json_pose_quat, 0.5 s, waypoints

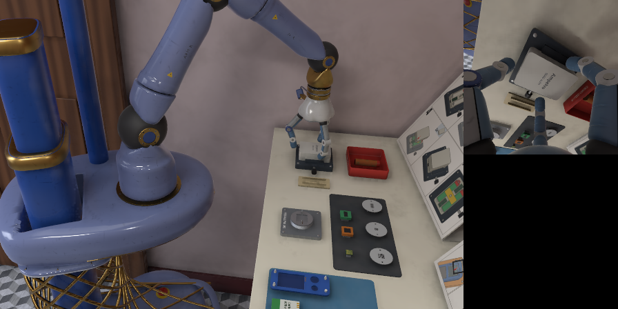R 507 32 47, 1 0 -100, 92 -39 1, 81, tips 0 -48 146, 43 23 147, -43 23 146. Base. Camera 31 -908 681, 22 81 -54, 97 -25 2
{"arm": {"position": [0.507, 0.032, 0.047], "rotation": [0.004, 0.835, 0.550, 0.005], "gripper": 0.081, "thumb": [0.000, -0.048, 0.146], "index": [0.043, 0.023, 0.147], "middle": [-0.043, 0.023, 0.146]}, "base": [0.000, 0.000, 0.000]}

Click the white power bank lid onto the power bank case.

{"arm": {"position": [0.491, 0.026, 0.128], "rotation": [-0.001, 0.835, 0.551, 0.001], "gripper": 0.101, "thumb": [0.000, -0.058, 0.146], "index": [0.051, 0.029, 0.146], "middle": [-0.051, 0.028, 0.146]}}
